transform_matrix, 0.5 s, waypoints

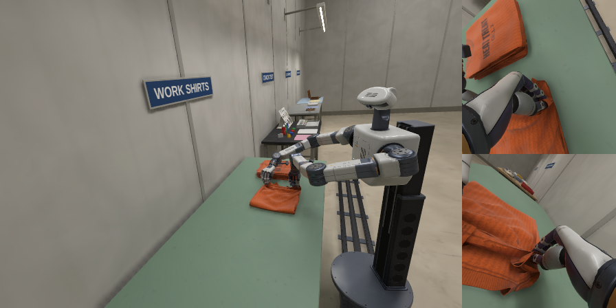R 616 -294 50, 24 36 -90, 51 74 44, 0, tips 18 39 125, 23 53 126, 7 49 126, -13 47 122, -28 49 109. L 414 -224 51, 0 34 -94, 1 94 34, 0, tips 15 -37 125, 23 -52 126, 3 -51 127, -13 -47 122, -28 -49 109. Base. Camera 673 1113 795, 13 -94 -33, -99 -9 -11
right matrix: -0.823 0.513 0.245 0.616 0.569 0.740 0.360 -0.294 0.004 0.436 -0.900 0.050; gripper: 0.000; thumb: 0.018 0.039 0.125; index: 0.023 0.053 0.126; middle: 0.007 0.049 0.126; ring: -0.013 0.047 0.122; little: -0.028 0.049 0.109
left matrix: -1.000 0.011 0.004 0.414 0.012 0.939 0.345 -0.224 0.001 0.345 -0.939 0.051; gripper: 0.000; thumb: 0.015 -0.037 0.125; index: 0.023 -0.052 0.126; middle: 0.003 -0.051 0.127; ring: -0.013 -0.047 0.122; little: -0.028 -0.049 0.109
base: 0.000 0.000 0.000

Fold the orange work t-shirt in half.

right matrix: -0.823 0.513 0.245 0.616 0.569 0.739 0.360 -0.292 0.004 0.436 -0.900 0.050; thumb: 0.019 0.073 0.108; index: 0.020 0.034 0.118; middle: 0.005 0.039 0.120; little: -0.028 0.050 0.109
left matrix: -1.000 0.011 0.003 0.414 0.011 0.939 0.345 -0.224 0.001 0.345 -0.939 0.051; thumb: 0.020 -0.074 0.108; index: 0.019 -0.034 0.117; middle: 0.005 -0.038 0.120; ring: -0.013 -0.048 0.122
